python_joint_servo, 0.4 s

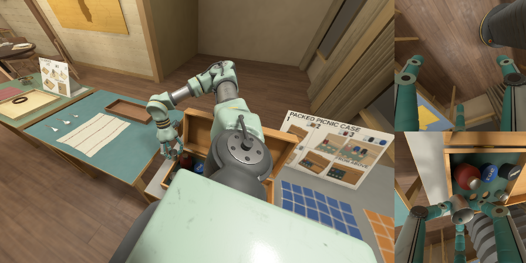R joints 98 76 -119 116 -104 89 40, 311 -369 948, -27 20 -94, -80 49 33, 37, tips 0 -26 146, 24 14 146, -23 13 146. L joints 109 29 65 110 27 121 84, 123 598 1196, 0 0 -100, 0 -100 0, 142, tips 0 82 147, 71 -41 147, -71 -41 147. Torso joints 445. Base. Head -67 46. Camera 57 -74 1482, 27 -64 -72, -92 -39 0
right.servo_j([1.712, 1.328, -2.081, 2.027, -1.821, 1.555, 0.705])
right.gripper.move(0.037)
right.move_thumb(0.000, -0.026, 0.146)
right.move_index(0.024, 0.014, 0.146)
right.move_middle(-0.023, 0.013, 0.146)
left.servo_j([1.908, 0.503, 1.133, 1.927, 0.470, 2.118, 1.464])
left.gripper.move(0.142)
left.move_thumb(0.000, 0.082, 0.147)
left.move_index(0.071, -0.041, 0.147)
left.move_middle(-0.071, -0.041, 0.147)
torso.move(0.445)
base.move(0.000, 0.000, 0.000)
head.move(-1.166, 0.799)

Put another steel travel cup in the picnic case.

right.servo_j([1.609, 1.407, -2.112, 2.425, -2.021, 1.504, 0.972])
right.gripper.move(0.023)
right.move_thumb(0.000, -0.017, 0.143)
right.move_index(0.010, 0.008, 0.140)
right.move_middle(-0.009, 0.006, 0.141)
left.servo_j([1.907, 0.502, 1.133, 1.926, 0.470, 2.119, 1.465])
head.move(-1.164, 0.798)
